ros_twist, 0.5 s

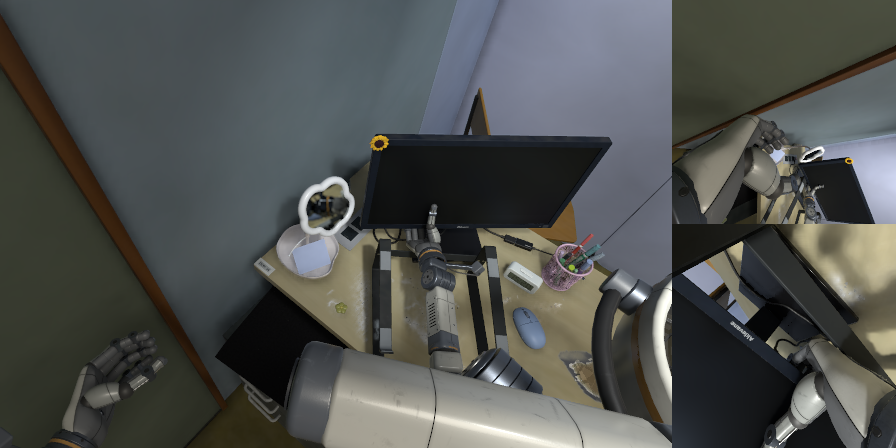R 423 -586 134, 73 -58 36, 23 -28 -93, 64, tips 15 -38 105, 20 37 107, 5 46 101, -11 43 102, -24 48 104. L 443 120 378, -5 -100 -1, -92 4 39, 47, tips 15 -16 124, 21 -77 125, 4 -78 125, -12 -78 122, -27 -81 110. Camera 117 101 1038, 39 -43 -81, -68 -73 6

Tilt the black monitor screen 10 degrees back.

right_twist: {linear: {x: -0.003, y: 0.003, z: -0.005}, angular: {x: 0.11, y: 0.11, z: 0.01}}
right_gripper: {position: 0.048}
right_thumb: {thumb_x: -0.001, thumb_y: 0.002, thumb_z: 0.002}
right_index: {index_x: -0.001, index_y: -0.008, index_z: -0.010}
right_middle: {middle_x: -0.002, middle_y: -0.007, middle_z: -0.009}
right_ring: {ring_x: 0.000, ring_y: 0.003, ring_z: 0.002}
right_little: {little_x: 0.004, little_y: -0.012, little_z: -0.010}
left_twist: {linear: {x: 0.000, y: 0.000, z: 0.000}, angular: {x: 0.00, y: 0.00, z: 0.00}}
left_gripper: {position: 0.046}
left_thumb: {thumb_x: 0.000, thumb_y: 0.000, thumb_z: 0.000}
left_index: {index_x: 0.000, index_y: 0.000, index_z: 0.000}
left_middle: {middle_x: 0.000, middle_y: 0.000, middle_z: 0.000}
left_ring: {ring_x: 0.000, ring_y: 0.000, ring_z: 0.000}
left_little: {little_x: 0.000, little_y: 0.000, little_z: 0.000}
